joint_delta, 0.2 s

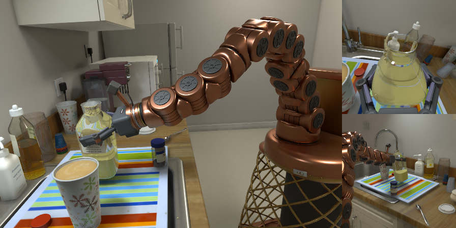R joints 0 14 -7 21 81 -13 113, 839 -95 189, 79 -55 -27, -49 -83 25, 84. Torso joints 583. Camera 910 500 411, -45 -83 -32, -87 49 -5

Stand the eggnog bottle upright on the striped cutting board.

R518498491502482509594498
